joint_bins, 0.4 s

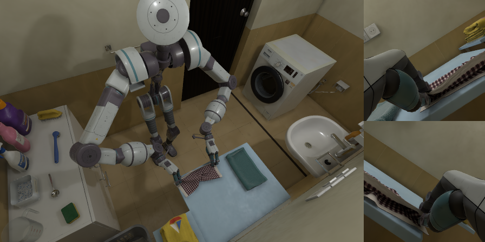R joints 77 54 -123 119 -44 -79 122, 573 -198 831, 68 3 -74, 73 5 68, 0, tips 20 50 153, 32 62 155, 5 61 154. L joints 34 46 -66 115 -47 -47 93, 598 79 828, 64 -18 -75, -72 19 -66, 0, tips 20 -48 154, 31 -62 155, 6 -60 154. Torso joints 534. Base. Camera 851 -450 2055, -45 36 -82, 55 83 6

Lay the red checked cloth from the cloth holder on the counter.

129 129 129 130 129 128 127 48 126 95 136 129 157 134 127 148 131 128 129 128 130 130 128 126 52 126 160 136 129 99 133 127 107 131 128 128 128 128
